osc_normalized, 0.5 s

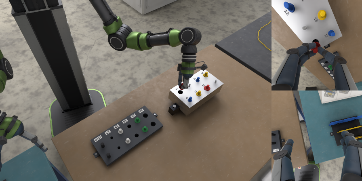R 645 -136 204, 53 2 -85, 14 -99 6, 126, tips 0 -75 146, 12 74 147, -12 74 147. L 509 566 155, 0 0 -100, 93 -36 0, 1, tips 0 9 145, 12 -10 146, -12 -8 147. Base. Camera 1017 153 896, -58 20 -79, 33 94 0

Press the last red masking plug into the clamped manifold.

[0.000, 0.000, 0.000, 0.000, 0.000, 0.000, -1.00, 0.000, 0.000, 0.000, 0.000, 0.000, 0.000, 0.000, 0.000, 0.000, -0.004, -0.013, -0.160, -0.016, 0.008, 0.014, 1.00, 0.000, 0.000, 0.000, 0.000, 0.000, 0.000, 0.000, 0.000, 0.000, 0.000, 0.000, 0.000]
